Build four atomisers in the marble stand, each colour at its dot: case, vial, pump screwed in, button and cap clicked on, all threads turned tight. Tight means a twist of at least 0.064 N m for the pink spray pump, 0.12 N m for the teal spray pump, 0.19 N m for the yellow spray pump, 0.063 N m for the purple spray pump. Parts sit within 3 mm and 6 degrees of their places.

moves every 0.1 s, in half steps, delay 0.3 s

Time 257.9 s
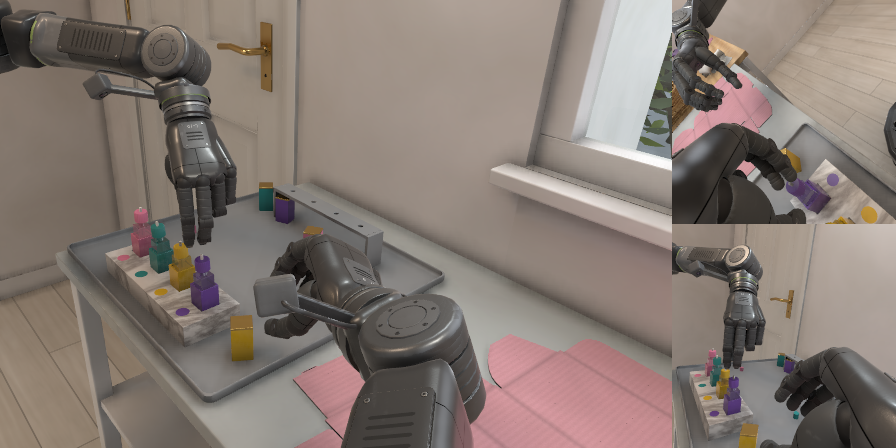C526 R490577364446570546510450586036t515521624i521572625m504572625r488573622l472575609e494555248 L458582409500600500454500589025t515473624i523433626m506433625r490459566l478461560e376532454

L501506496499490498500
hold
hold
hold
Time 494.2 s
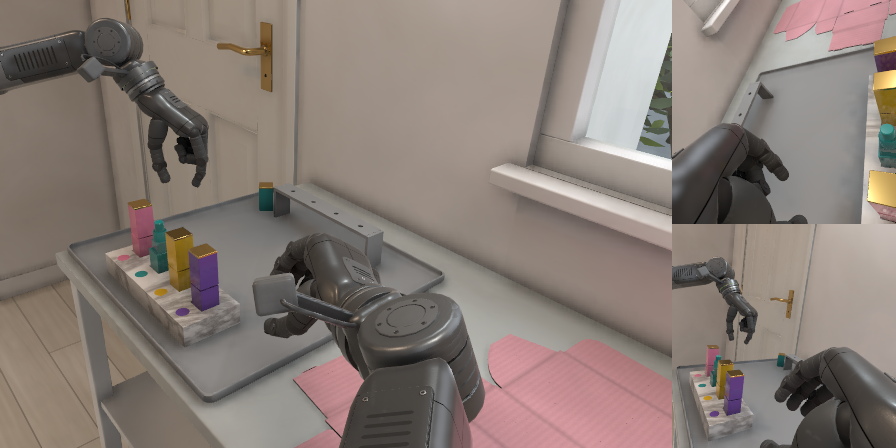C526 R490577365446570546510450586036t515521624i521572625m504572625r488573622l472575609e494555248 L442583457498600493401499516022t515479624i515427625m507456574r490460566l478461560e345554457

L517502533496458499500
L516502531498458499500
L516502531498458499500
L514502531498458499500
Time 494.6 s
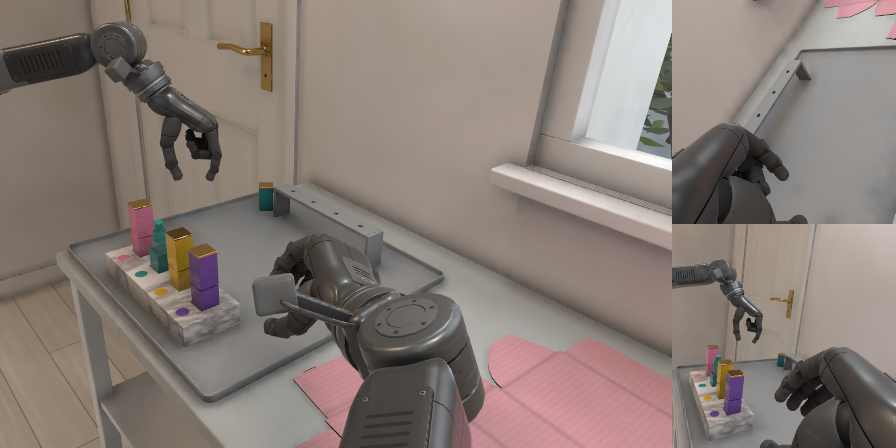C526 R490577365446570546510450586036t515521624i521572625m504572625r488573622l472575609e494555248 L446584464500599490401499489022t515479624i515427625m507456574r490460566l478461560e346552457

L515504533497458497500
L515504533497458497500
L516504531497458497500
L516504531497458497500
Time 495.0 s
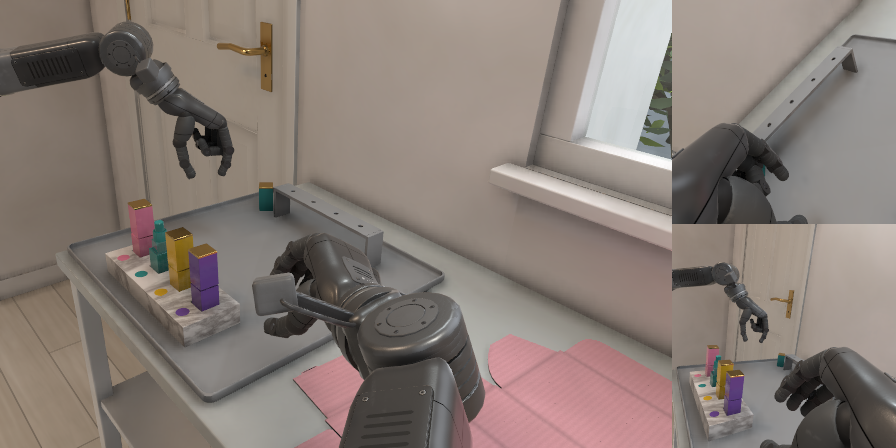C526 R490577365446570546510450586036t515521624i521572625m504572625r488573622l472575609e494555248 L450585471505599488409499458022t515479624i515427625m507456574r490460566l478461560e349552457

L516502531497458497500
L517504533497458497500
L517504533497458497500
L516504531499460496500e533496500
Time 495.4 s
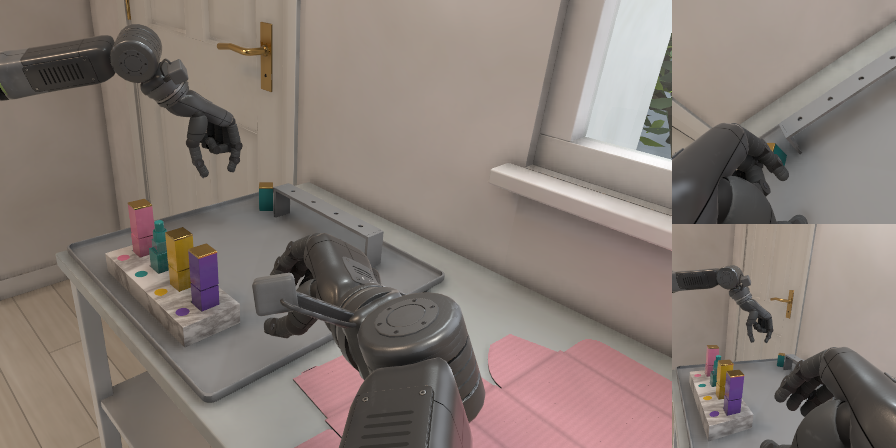C526 R490577365446570546510450586036t515521624i521572625m504572625r488573622l472575609e494555248 L453586476510599487422500438022t515479624i515427625m507456574r490460566l478461560e352553457

L516504531499458496500
L517504533499458496500
L517506533499458496500
L517508535499460496500
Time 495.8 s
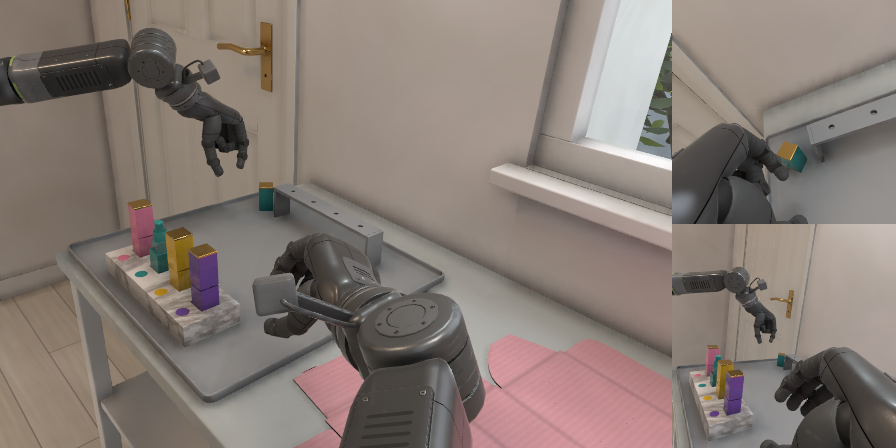C526 R490577365446570546510450586036t515521624i521572625m504572625r488573622l472575609e494555248 L457587483516598489445499417022t515479624i515427625m507456574r490460566l478461560e358553457

L517510535501458496500
L520510536501458496500
L522512536501458496500
L522514536499460496500
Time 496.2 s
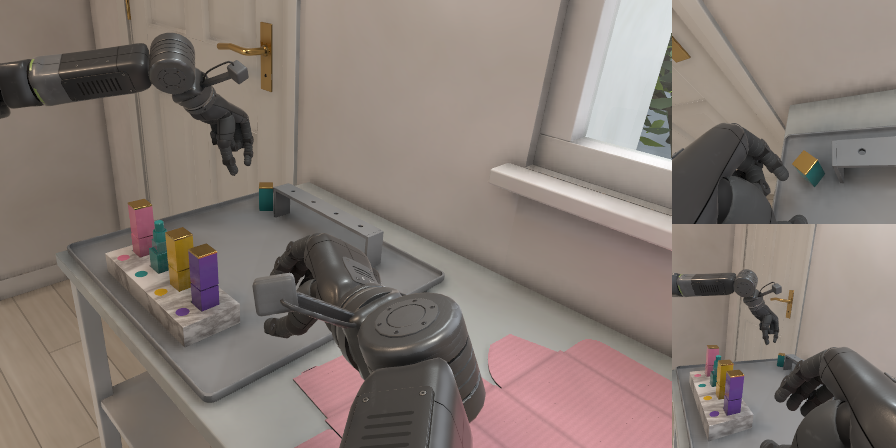C526 R490577365446570546510450586036t515521624i521572625m504572625r488573622l472575609e494555248 L461589490521598493470499405022t515479624i515427625m507456574r490460566l478461560e366553456

L519518532501462496500
L512516524501470498500
L505510511
hold
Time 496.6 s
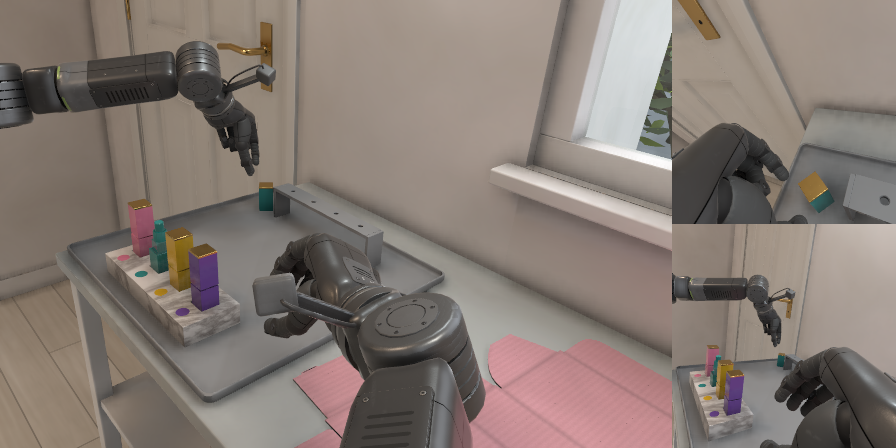C526 R490577364446570546510450586036t515521624i521572625m504572625r488573622l472575609e494555248 L466591498525597499497499400022t515479624i515427625m507456574r490460566l478461560e376554454

hold
hold
L504518499e507502496
L508536500e513510493
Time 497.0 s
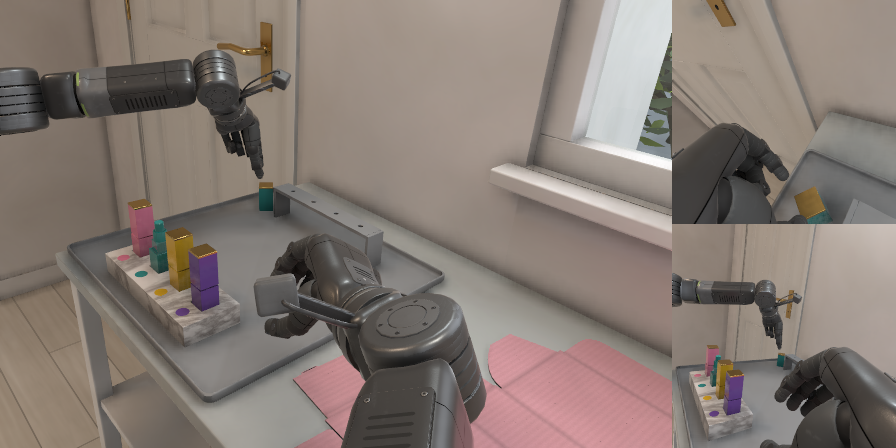C526 R490577364446570546510450586036t515521624i521572625m504572625r488573622l472575609e494555247 L468594501525597503511500401022t515479624i515427625m507456574r490460566l478461560e382555452

L511546501e514516490
L509540502
L506530500
L504522499
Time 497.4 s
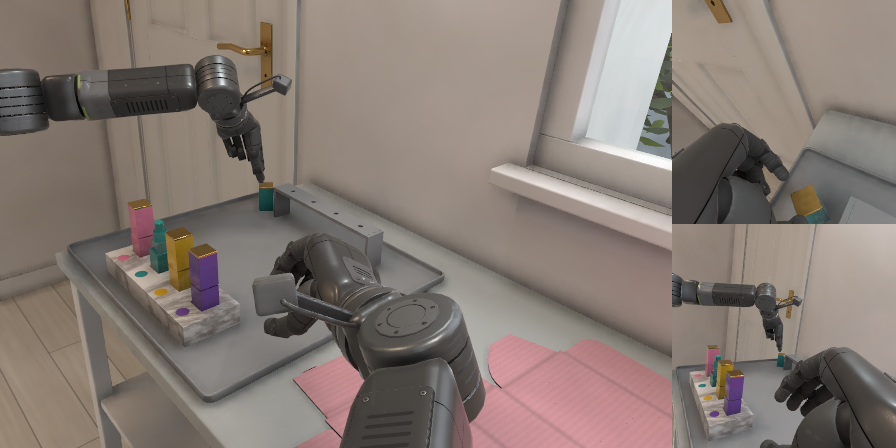C526 R490577364446570547510450586036t515521624i521572625m504572625r488573622l472575609e494555248 L469597501525597503510500401022t515479624i515427625m507456574r490460566l478461560e382555451

L502512499
hold
hold
Lt500498500i500502500
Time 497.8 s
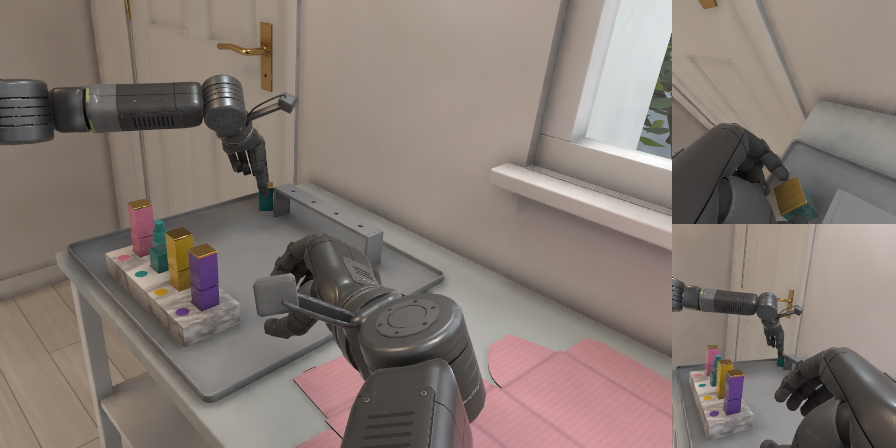C526 R490577364446570546510450586036t515521624i521572625m504572625r488573622l472575609e494555248 L470604501525597503510500401022t515479624i515427625m507456574r490460566l478461560e385558450

Lt500496500i500504500
Li500504500
Lt500497500i500504500
Lt500497500i500504500
Li500504500
